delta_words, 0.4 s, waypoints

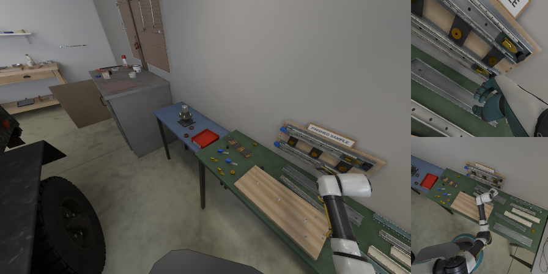R 589 605 330, 7 100 5, 83 -9 55, 11, tips 15 34 125, 24 60 125, 6 60 126, -10 40 66, -21 39 60. Base. Camera 698, 0 64 77, 100 0 0

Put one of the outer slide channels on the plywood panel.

R right 2 tipaway 0 close 1t500500500i500501500m500500500r500500500l501500499 B504508517
